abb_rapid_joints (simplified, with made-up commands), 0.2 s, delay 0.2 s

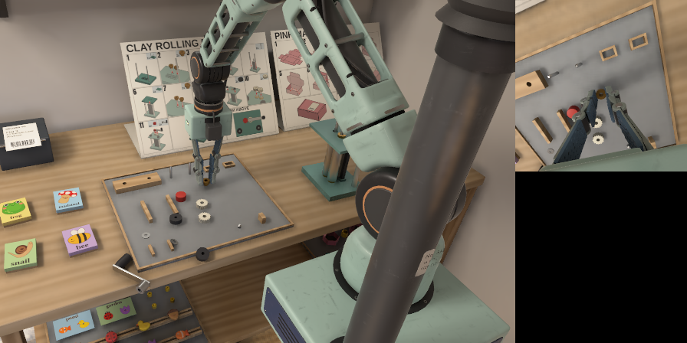R joints -12 45 -7 96 8 40 6, 554 63 42, 0 0 -100, -9 -100 0, 18. Torso joints 417. Base. Camera -280 430 698, 70 -43 -57, -47 -88 9
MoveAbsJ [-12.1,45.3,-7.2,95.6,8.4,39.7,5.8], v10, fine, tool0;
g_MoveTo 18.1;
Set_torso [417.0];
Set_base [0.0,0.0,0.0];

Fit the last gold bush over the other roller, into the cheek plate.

MoveAbsJ [-7.8,36.2,-8.1,98.3,6.9,46.1,1.3], v300, fine, tool0;
g_MoveTo 0.0;
Set_base [-0.2,-0.1,0.0];
